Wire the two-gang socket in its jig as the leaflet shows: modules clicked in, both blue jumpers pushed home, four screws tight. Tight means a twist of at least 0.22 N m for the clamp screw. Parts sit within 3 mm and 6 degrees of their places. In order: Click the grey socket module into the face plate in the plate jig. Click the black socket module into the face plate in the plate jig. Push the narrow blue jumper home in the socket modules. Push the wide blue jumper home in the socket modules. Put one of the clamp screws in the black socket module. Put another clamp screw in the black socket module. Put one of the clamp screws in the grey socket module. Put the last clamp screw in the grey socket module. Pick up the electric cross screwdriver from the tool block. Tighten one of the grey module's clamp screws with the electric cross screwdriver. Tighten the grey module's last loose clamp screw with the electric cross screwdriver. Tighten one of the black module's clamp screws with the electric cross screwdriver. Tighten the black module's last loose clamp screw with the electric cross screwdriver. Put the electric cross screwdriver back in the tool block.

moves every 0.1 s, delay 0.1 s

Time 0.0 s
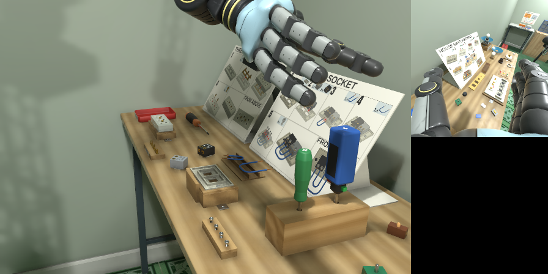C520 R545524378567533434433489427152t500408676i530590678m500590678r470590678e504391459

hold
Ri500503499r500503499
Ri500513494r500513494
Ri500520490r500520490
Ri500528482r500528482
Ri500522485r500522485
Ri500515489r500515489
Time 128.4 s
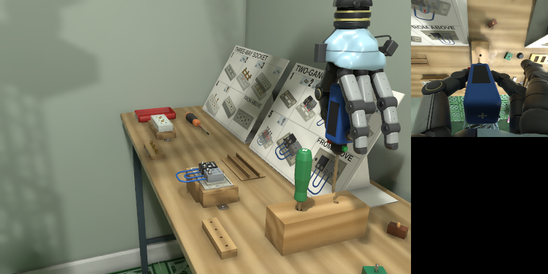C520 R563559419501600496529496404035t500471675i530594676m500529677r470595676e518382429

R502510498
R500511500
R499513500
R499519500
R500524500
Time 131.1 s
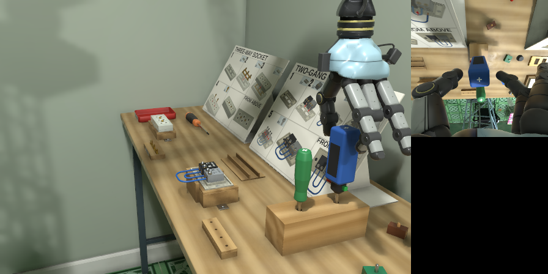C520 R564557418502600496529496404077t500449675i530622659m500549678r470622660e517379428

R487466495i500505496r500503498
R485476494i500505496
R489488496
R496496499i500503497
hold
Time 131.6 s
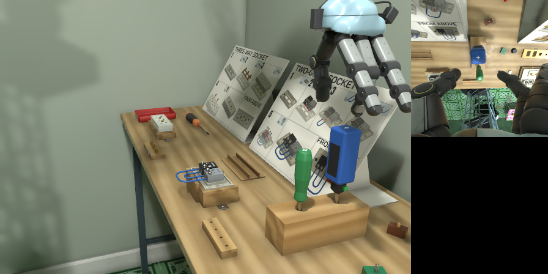C520 R558544416502600496529496404079t500448675i530624658m500550678r470625657e511368427

hold
hold
hold
hold
hold
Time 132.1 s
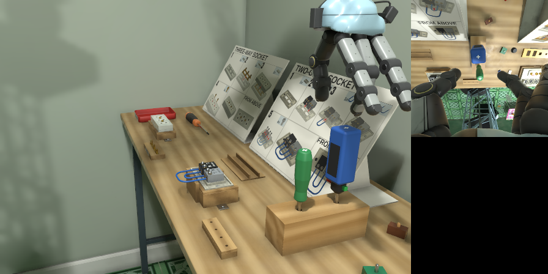C520 R558544416502600496529496404079t500448675i530625657m500550678r470625657e511369427

hold
hold
hold
hold
hold
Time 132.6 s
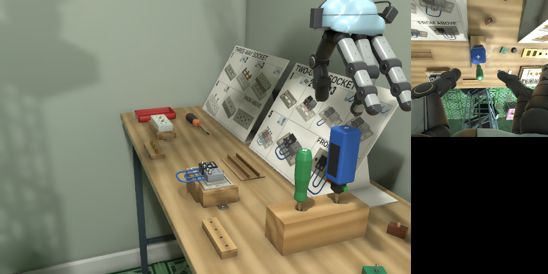C520 R558544416502600496529496404079t500448675i530625657m500550678r470625657e511369427

hold
hold
hold
hold
hold
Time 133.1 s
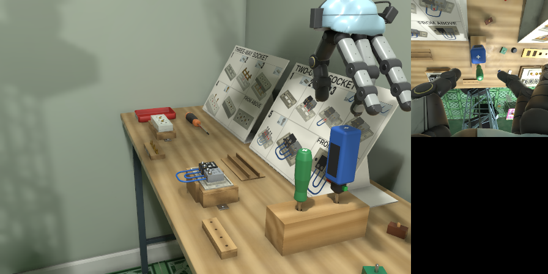C520 R558544416502600496529496404079t500448675i530625657m500550678r470625657e511369427

done
